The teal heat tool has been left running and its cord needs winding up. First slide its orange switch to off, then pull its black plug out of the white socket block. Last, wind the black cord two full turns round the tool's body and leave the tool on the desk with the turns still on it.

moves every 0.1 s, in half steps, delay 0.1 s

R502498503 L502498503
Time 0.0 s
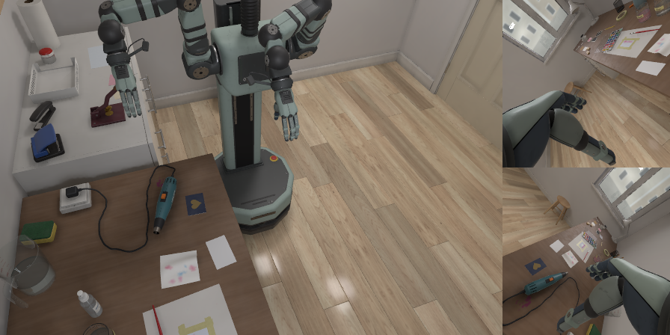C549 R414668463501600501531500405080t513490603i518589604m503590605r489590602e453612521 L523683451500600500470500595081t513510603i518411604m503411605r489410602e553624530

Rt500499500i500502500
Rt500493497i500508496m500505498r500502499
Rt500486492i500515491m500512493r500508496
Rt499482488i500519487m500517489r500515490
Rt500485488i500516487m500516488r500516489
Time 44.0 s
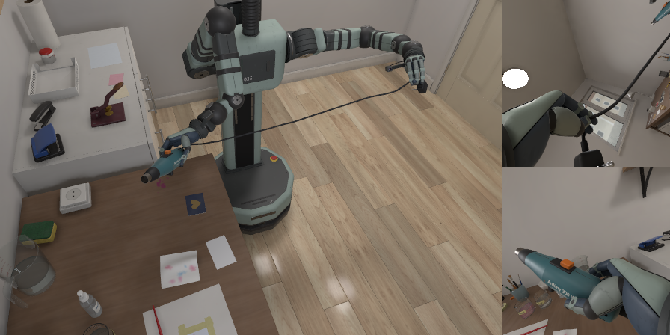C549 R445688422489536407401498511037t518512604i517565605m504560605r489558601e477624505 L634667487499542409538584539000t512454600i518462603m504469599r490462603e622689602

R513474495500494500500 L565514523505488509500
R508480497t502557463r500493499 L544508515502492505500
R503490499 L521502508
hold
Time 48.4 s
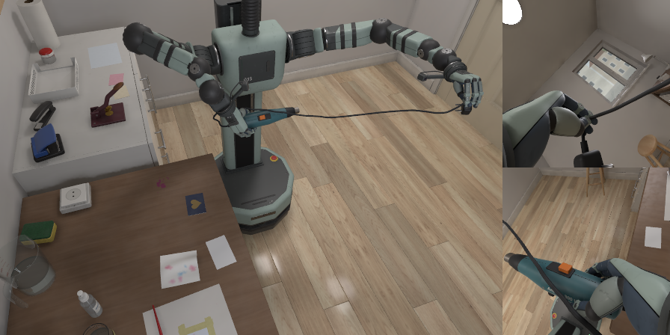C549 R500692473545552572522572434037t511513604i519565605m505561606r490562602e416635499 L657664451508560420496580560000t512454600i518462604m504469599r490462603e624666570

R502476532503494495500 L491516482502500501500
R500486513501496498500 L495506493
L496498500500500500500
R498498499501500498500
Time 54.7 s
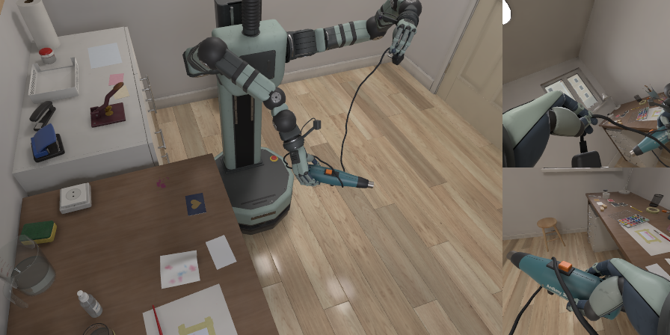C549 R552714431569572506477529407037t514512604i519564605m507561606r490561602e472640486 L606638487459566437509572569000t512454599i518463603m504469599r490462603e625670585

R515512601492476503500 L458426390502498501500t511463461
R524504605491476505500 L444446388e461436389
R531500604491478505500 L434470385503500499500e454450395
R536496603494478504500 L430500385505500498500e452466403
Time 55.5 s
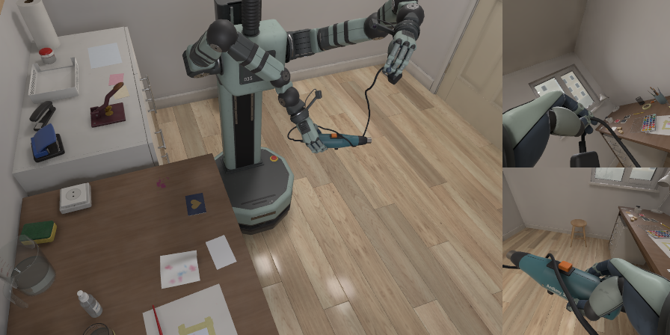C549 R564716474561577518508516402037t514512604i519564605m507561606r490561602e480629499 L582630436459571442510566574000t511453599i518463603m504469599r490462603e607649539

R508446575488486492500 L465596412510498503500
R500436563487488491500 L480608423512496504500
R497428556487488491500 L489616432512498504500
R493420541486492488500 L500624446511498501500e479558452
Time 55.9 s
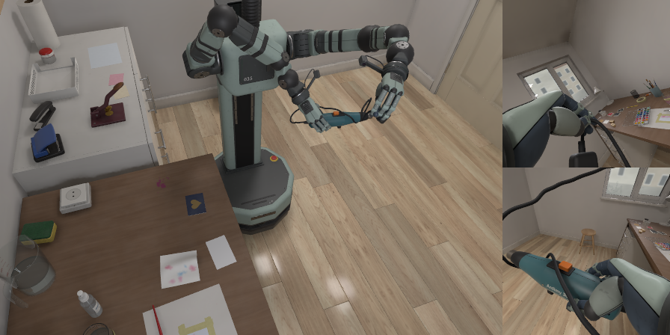C549 R566706487563576517518508402037t514512604i519564605m507561606r490561602e478624507 L576648419458574447508561579000t511453599i518463603m504469599r490462603e602654529

R493414528488496488500 L506630461511500501500t512464462i496529478
R492404507493498488500 L512632479508502502500
R491394487495500487500e437488487 L512634495504504500500
R485386463498502486500e430498470 L510634512500506500500i496529477
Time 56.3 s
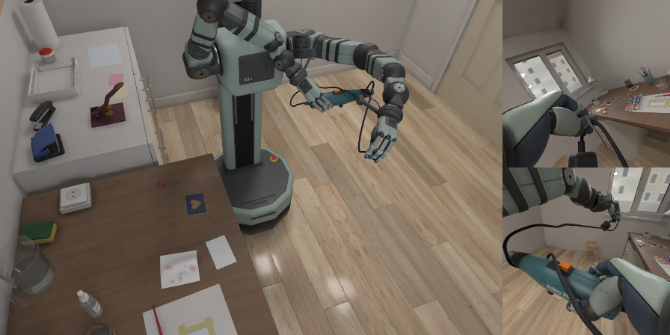C549 R565688493568572514521498402037t514512604i519564605m507561606r490561602e470617514 L578675410457577453507555583000t511453599i518463603m504469599r490462603e600666522

R481382444501504485500e431502473 L506630525499506502500
R479384425501506485500 L501616543499506502500
R482378413499508479500i499463482r500492498 L493602559502506501500
R486392402495510478500 L486582573506506501500
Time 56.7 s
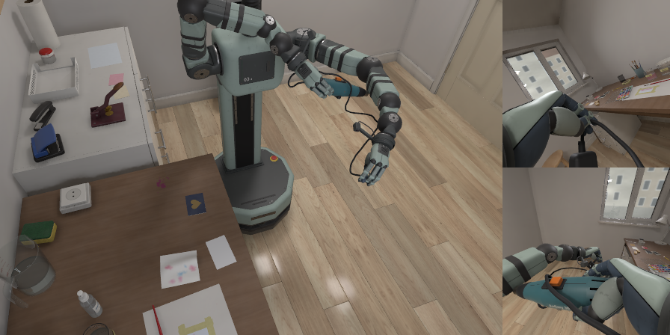C549 R562662479574566510518495402037t502509603i518560605m507559606r491558601e454616510 L580705416454577455511555583000t511453599i517463603m504469599r490462603e610685530

R482432391492514485500 L484562581510504498500e539530557
R489456396491514491500 L483542579513504497500e533516552
R490474411491514496500 L485526571511504496500e525510548
R493488437495510497500t519564460i498464482m496476489r499492498 L488512552508502497500e517498533
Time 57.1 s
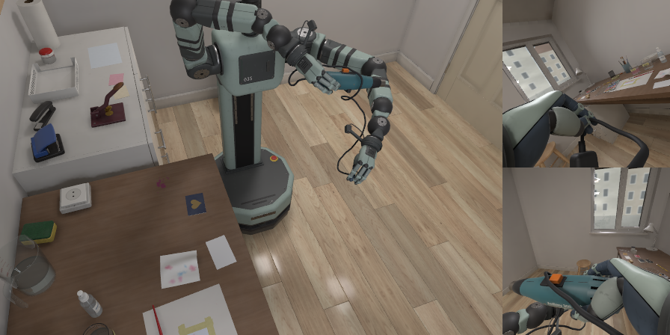C549 R559650459579561501510490401037t502509603i518560605m508559606r491558602e453618507 L577717430454579461513550586000t511453599i517463603m504469599r490462603e616689540

R494494463496506498500 L490504533505502498500e508500520
R495496484 L493498519e504498506
R495496497498502499500 L496498507
R496498503
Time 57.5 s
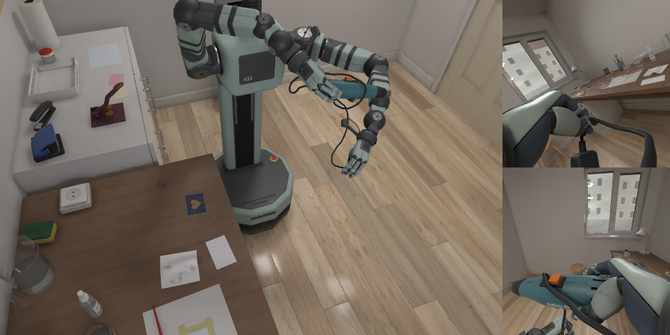C549 R559649449579561495504487401037t501509603i519559605m510558606r491558602e455619505 L576719438454582465515546587000t511453599i517464603m504469599r490462603e619689546

hold
hold
hold
hold
L497498501
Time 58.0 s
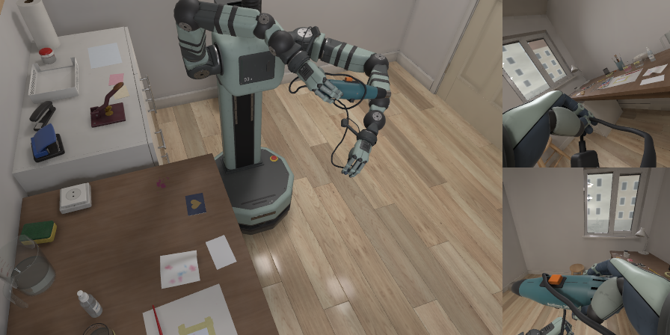C549 R559649449579561495504486401037t501509603i519559605m509558606r491558602e456619505 L576719438454582465515546587000t511453599i517464603m504469599r490462603e619688545

hold
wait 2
R499496511501498498500 L502496501502498501500
R501498521503496495500t521564460r500491497 L507498499503496504500
R497496528506492487500 L513500491506494505500
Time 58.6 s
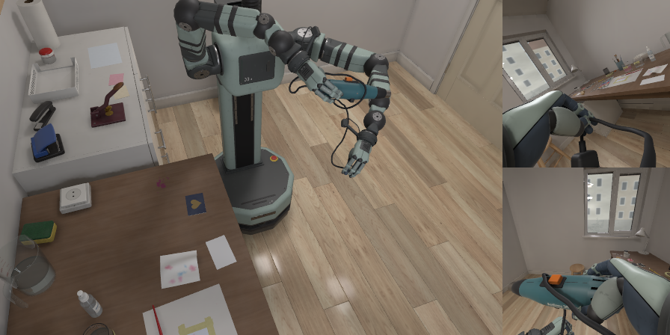C549 R559649450579561496505487401037t501509603i519559605m509558606r491558602e455619505 L577719438454582465514546588000t511453599i517464603m504469599r490462603e619688545

R487494531507490481500 L519508480510492507500
R468476538508488475500 L525520463517486511500
R456458548508486475500 L527532453522482515500i496528478
R454448566504482482500 L526538452523478516500
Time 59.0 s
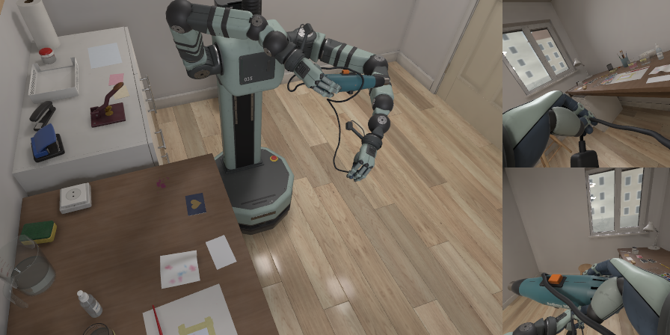C549 R556646457587550505511491401037t502509603i519559605m509558606r491558602e443621503 L582723432450581469504538593000t511453599i517464603m504469599r490462603e616688538

R461452583504480493500 L519540456524478514500
R462468591504480497500 L518522460526478515500
R458482591503482499500e441516502 L519498461527476518500
R449500577503484499500e439528488 L523474471526476520500
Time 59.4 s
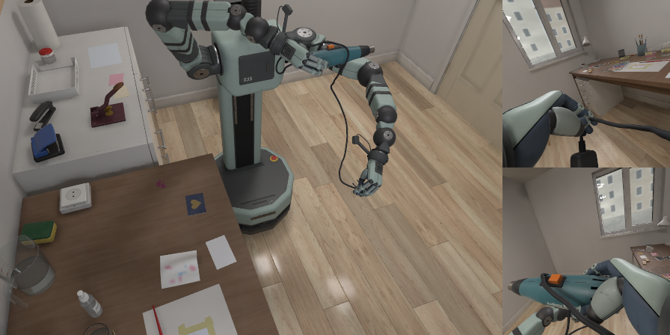C549 R549638472588544516522492403037t502509603i519559605m509558606r491558602e433620507 L585729424445580475488522597000t511453599i517464603m504469599r490462603e610689530

R445510562504486502500e442536482 L526462484525480521500
R448516548504488502500e448534488 L526454497522484520500
R456518534504490502500 L524456505516486517500
R469514523502494501500 L518464509510490512500
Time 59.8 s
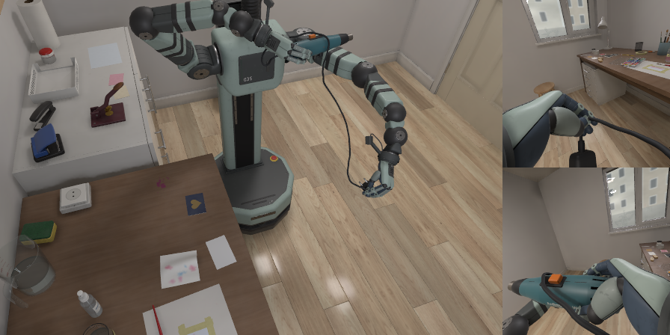C549 R539640486586545526532494405037t502509603i519559605m509558606r491557602e421626505 L590723419437575481473501596000t511453599i517464603m504469599r490462603e601682521

R481508515 L512478508505494507500
R492502507500498500500 L504488506
L500494504502500501500
R499498502
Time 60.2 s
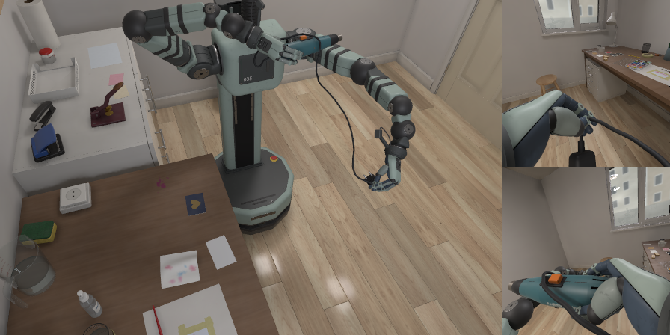C549 R534642489584545529535495406037t502509603i519559605m509558606r491557602e416629506 L593717420433572482468494595000t511453599i517464603m504469599r490462603e600678520

hold
hold
R498498504500500500500
L499500506
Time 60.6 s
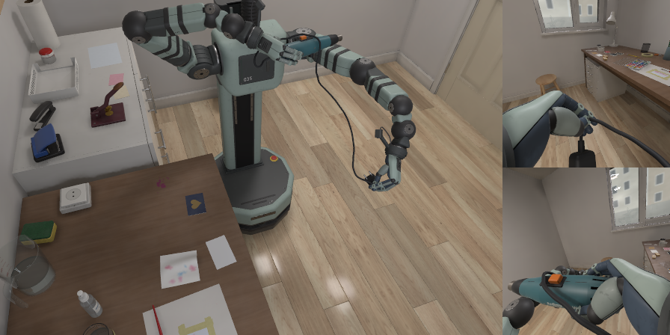C549 R534642489584545529535495406037t502509603i519559605m509558606r491557602e416629505 L593717420433572482468494595000t511453599i517464603m504469599r490462603e599678519

L498502508
Rt521564459
Li496528478
hold
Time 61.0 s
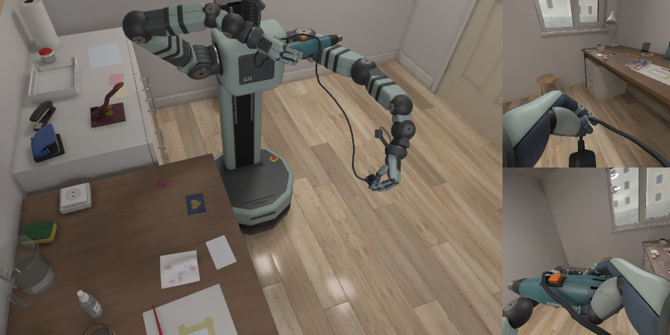C549 R534642489584546529535495406037t503509603i519559605m509558606r491557602e416629506 L594718421433572482468494595000t511453599i517464603m504469599r490462603e600678520

hold
hold
R501486503499500497500 L502496510
R505472498497502496500e512500490 L505496518499500497500
R512450486495504493500e519500485 L505496522497502496500
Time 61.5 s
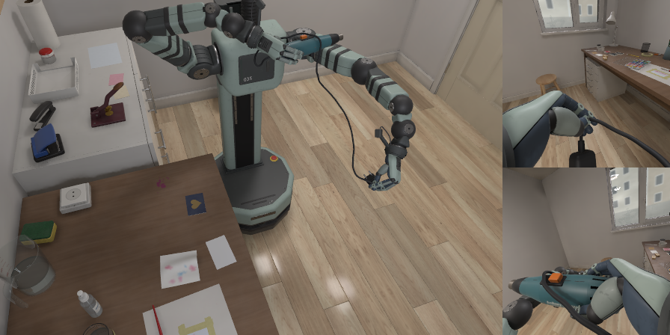C549 R535641489585545528534494406037t504509603i519559605m509558606r491557602e416629506 L594718421433572482468494595000t511453599i517464603m504469599r490462603e600678520

R517434470495506488500e522496486 L505498522496504494500
R519414452495508484500e529490492 L503498526495506491500
R518400435495512479500e535486493 L501498534495508488500
R519400425497514479500 L496498545495510488500
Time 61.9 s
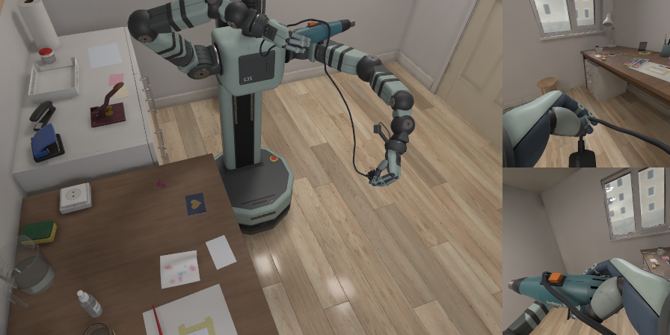C549 R539623478590538521527487405037t504509603i519559605m509558606r491557602e423627504 L595718427437576482472499596000t511453599i517464603m504469599r490462603e609679528

R521404417500516478500 L491496554493510488500e537518552
R528418407499518479500 L486498564493510488500e543516561
R535434397495520482500 L479498574493512488500e542514568
R543456390494524486500 L472498584495514488500
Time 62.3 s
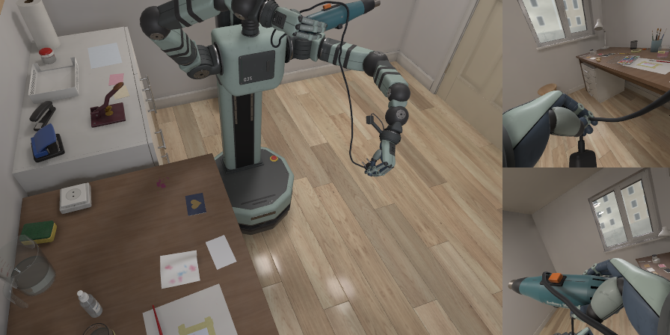C549 R545608461596527511515484403037t504509603i519559605m509558606r491557602e431624502 L594718438442580482478506597000t511453599i517464603m504469599r490462603e616682538

R548476385493526488500 L466498592494514490500
R547502387491528491500 L465496599492514489500
R544524383493528496500 L467492604492512489500
R533544387493526501500 L474480603491512491500
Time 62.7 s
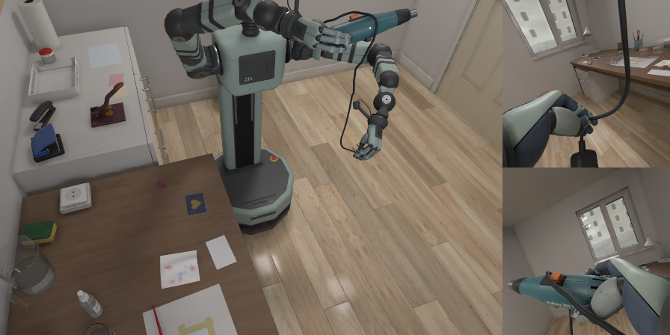C549 R556606433597521489494477403037t504509603i519559605m509558606r491557602e454625496 L587717459448584483489514598000t511453599i517464603m504469599r490462603e625683561

R521560390494526504500 L483468603489512490500
R508572397494526508500 L492454594489510490500
R504580406494524513500 L497444588489508490500
R502592414494520517500 L501434579487508489500
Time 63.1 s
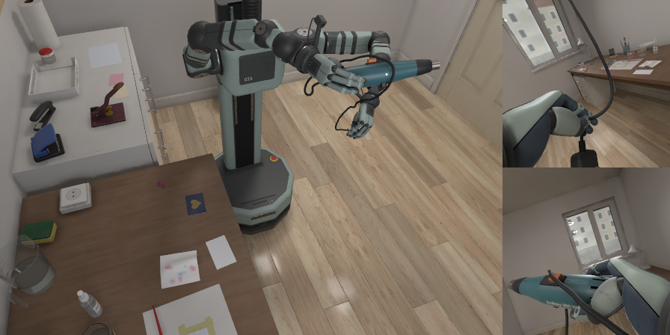C549 R560621410592527471479472406037t504509603i519559605m509558606r491557602e468633491 L586709479453586479496522597000t511453599i517464603m504469599r490462603e626680581

R500602424494518517500 L507426568485508490500
R493610432495514515500 L513414555485506490500
R487616440496508512500 L520400545483502489500
R482620455496502507500 L525390530481500488500
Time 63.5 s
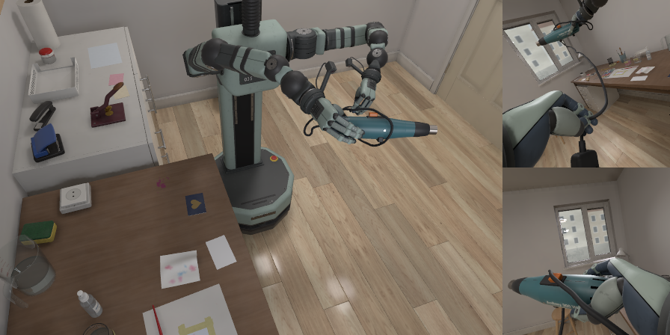C549 R560642396585536462474466410037t504509603i519559605m509558606r491557602e474641486 L589694490458586472501532595000t511453599i517464603m504469599r490462603e625679591

R480624468497498505500 L527386518478498489500
R486628484499496506500 L525382503477498489500
R493630501499496506500 L522378491477496489500
R501628521499494506500 L518378478478496487500
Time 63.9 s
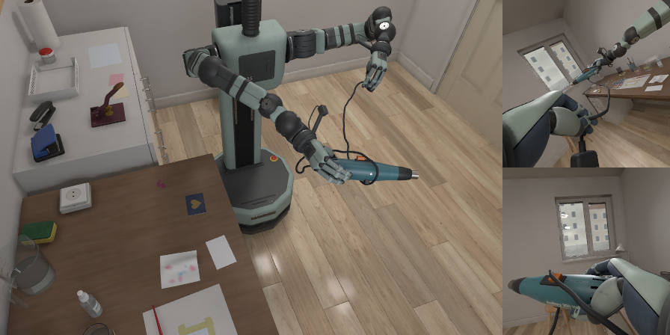C549 R558669390584540463478464410037t504509603i519559605m509558606r491557602e472651479 L595670492465584457503546589000t511453599i517464603m504469599r490462603e624677593

R507624535501492507500 L511380465479496488500
R515614552502492505500 L500384451480496486500e499452415
R525606568502492505500 L491386442480494486500
R534590586502490505500 L483398434482494487500
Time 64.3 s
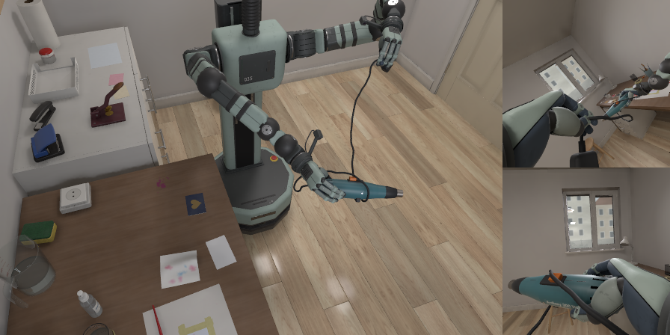C549 R560696398583545468484463408037t504509603i519559605m509558606r491557602e470658476 L597645483474579444505559581000t511453599i517464603m504469599r490462603e625668579

R538576599503486504500t518564460 L476404430486496488500
R541554612502484501500 L472416426487496489500
R538536612500484500500 L470426425489496490500
R531520604500484500500 L475444432492498494500
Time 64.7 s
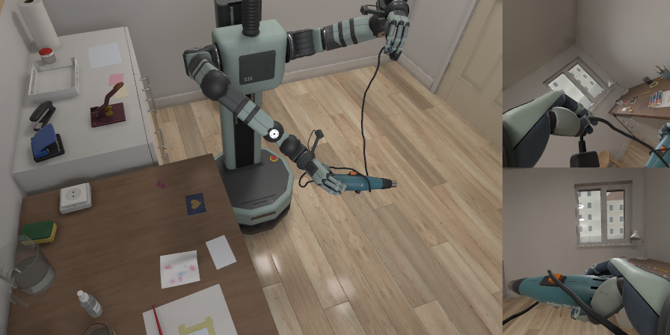C549 R569711419585547477494464407037t503509603i519559605m509558606r491557602e473661476 L593627467482575436508566575000t511453599i517464603m504469599r490462603e620655562

R524510588500484500500 L483462445495498497500
R513504560501490498500e504500502 L492480462
R506500538501494498500e503504499 L494490477
R500498518e501504498 L495496491498500499500
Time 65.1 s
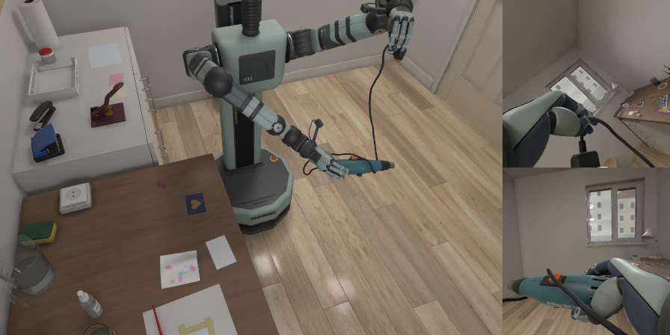C549 R574714436587547484503464407037t503509603i519559605m509558606r491557602e476659477 L591620456484573434508568573000t511453599i517464603m504469599r490462603e613647553

Li496528478
hold
hold
hold
hold
